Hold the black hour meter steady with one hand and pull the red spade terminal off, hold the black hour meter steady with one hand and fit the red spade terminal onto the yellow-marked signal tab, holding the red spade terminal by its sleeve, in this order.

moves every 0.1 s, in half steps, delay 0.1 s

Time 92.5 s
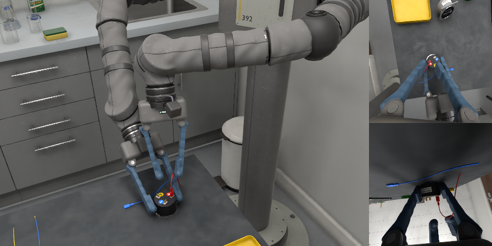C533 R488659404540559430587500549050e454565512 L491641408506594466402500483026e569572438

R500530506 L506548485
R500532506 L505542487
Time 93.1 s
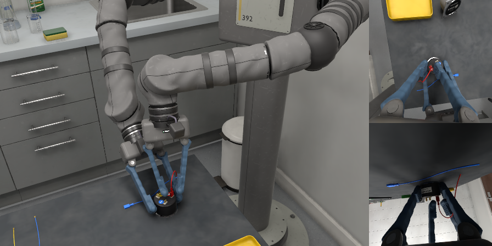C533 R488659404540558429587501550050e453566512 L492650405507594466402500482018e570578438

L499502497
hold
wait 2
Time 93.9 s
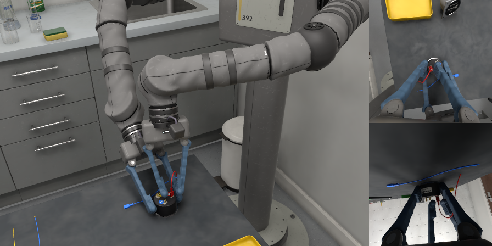C533 R488659404540558429587501550050e453567512 L492651405506594466402500482018e570578438

hold
L500502500501500503500
L502502501501498503482
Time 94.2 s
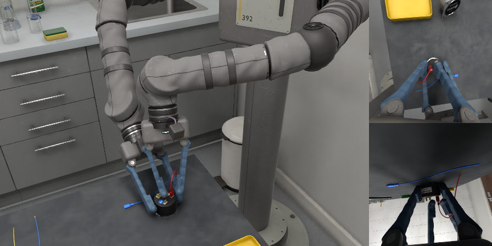C533 R488659404540558429587501550050e453567512 L492651405506594466402500482018e569578439

hold
hold
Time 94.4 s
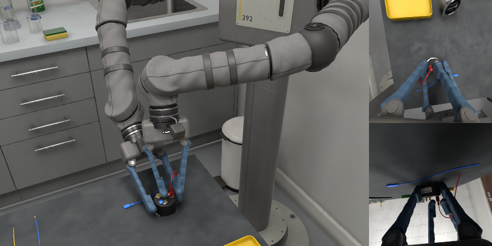C533 R488659404540558429587501550050e453567512 L492651405506594466402499482018e570578438

hold
hold
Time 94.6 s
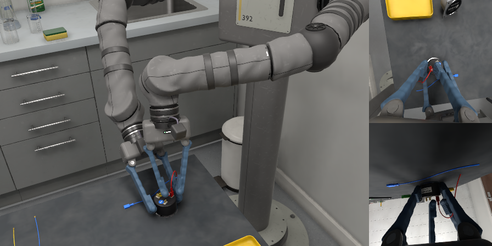C533 R488659404540558429587501550050e453567512 L492651405506594467402499481009e570578438

L499504497
hold
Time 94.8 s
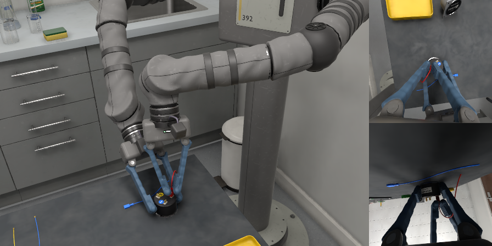C533 R488659404540558429587501550050e453567512 L492650405506594467402499481003e570578438

L499500497500500500500
L497496497
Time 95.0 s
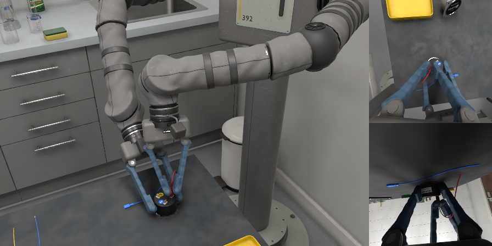C533 R488659404540558429587501550050e453567512 L492650405506594467402500481003e570578438

L497494497
hold
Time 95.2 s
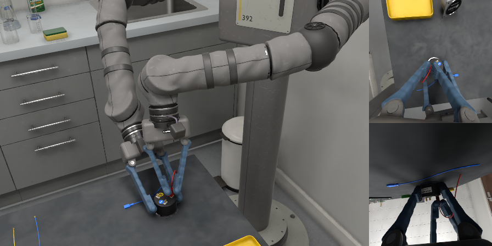C533 R488659404540558429587501550050e453567512 L492650405506594467402500481003e570578438

hold
L496492494503500499500
L492488488508500495500
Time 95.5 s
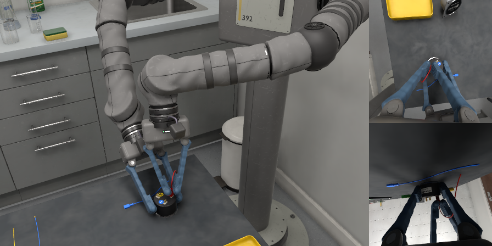C533 R488659404540558429587501550050e453567512 L492650405506594467402500481003e570578438

L489486485511500493500
hold
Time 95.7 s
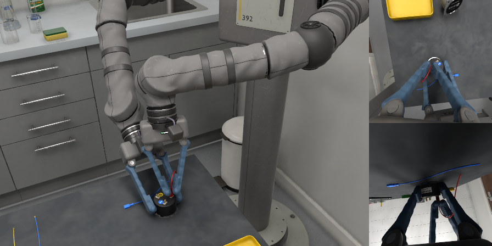C533 R488659404540558429587500549050e453567512 L492650405509595471402503481003e568578439

L498484495492500503500
L506482507477502515500
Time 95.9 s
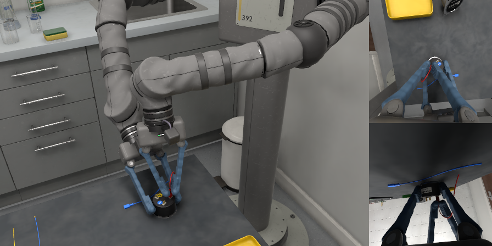C533 R487659403540558429587500549050e453567512 L491650404510596473402505481003e565578442

L508480512474500518500
R504532512504500501500 L508480512
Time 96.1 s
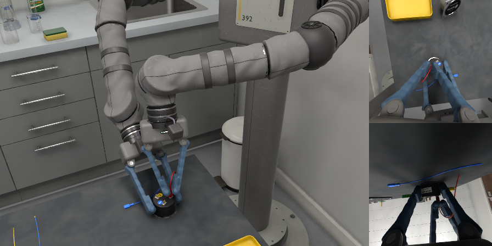C533 R488659404540558429587500550050e453567513 L492650405505594465402499482003e569578439

R499532508 L497480501503500499500
L488482487518500486500
